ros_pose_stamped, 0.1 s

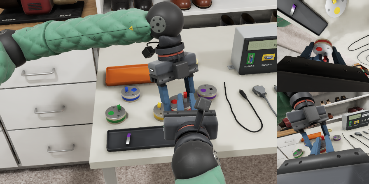R 609 587 141, -2 100 -4, 100 2 2, 17. L 595 604 113, 17 -29 -94, 86 51 0, 59. Camera 552 14 585, -8 80 -59, 100 6 -5
right_pose: {position: {x: 0.6089, y: 0.5873, z: 0.1409}, orientation: {x: -0.502, y: -0.519, z: -0.490, w: 0.489}}
right_gripper: {position: 0.0168}
left_pose: {position: {x: 0.5950, y: 0.6043, z: 0.1135}, orientation: {x: 0.487, y: 0.857, z: -0.083, w: 0.147}}
left_gripper: {position: 0.0593}

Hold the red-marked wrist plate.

right_pose: {position: {x: 0.6093, y: 0.5644, z: 0.1419}, orientation: {x: -0.516, y: -0.506, z: -0.471, w: 0.507}}
left_pose: {position: {x: 0.5948, y: 0.6042, z: 0.1141}, orientation: {x: 0.487, y: 0.857, z: -0.083, w: 0.147}}
left_gripper: {position: 0.0495}
